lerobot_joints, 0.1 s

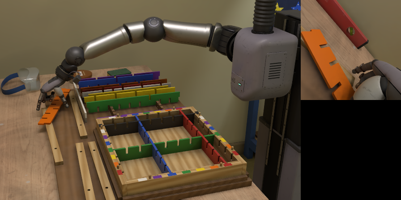R joints 102 27 44 44 -64 -37 19, 708 -257 36, -1 0 -100, 100 -9 -1, 61, tips 13 -11 103, 13 89 104, 5 37 62, -8 34 55. Torso joints 759. Base. Camera 751 1098 636, -26 -88 -40, -96 29 0
{"j1.pos": 102.3, "j2.pos": 27.2, "j3.pos": 44.5, "j4.pos": 44.4, "j5.pos": -64.2, "j6.pos": -37.1, "j7.pos": 18.9, "grip.pos": 76, "thumb_x.pos": 13.0, "thumb_y.pos": -10.6, "thumb_z.pos": 103.2, "index_x.pos": 12.8, "index_y.pos": 89.2, "index_z.pos": 103.6, "middle_x.pos": 5.2, "middle_y.pos": 36.9, "middle_z.pos": 62.1, "ring_x.pos": -8.2, "ring_y.pos": 33.9, "ring_z.pos": 55.2, "t1.pos": 759.2, "forward.pos": 0.0, "left.pos": 0.0, "turn_left.pos": 0.0}

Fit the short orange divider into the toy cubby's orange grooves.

{"j1.pos": 101.6, "j2.pos": 27.2, "j3.pos": 44.1, "j4.pos": 44.6, "j5.pos": -64.3, "j6.pos": -36.1, "j7.pos": 19.2, "grip.pos": 75, "thumb_x.pos": 13.8, "thumb_y.pos": -10.5, "thumb_z.pos": 103.2, "index_x.pos": 12.6, "index_y.pos": 89.6, "index_z.pos": 103.7, "middle_x.pos": 5.2, "middle_y.pos": 36.9, "middle_z.pos": 62.2, "ring_x.pos": -8.2, "ring_y.pos": 33.9, "ring_z.pos": 55.3, "t1.pos": 759.3, "forward.pos": -0.2, "left.pos": -0.1, "turn_left.pos": 0.0}
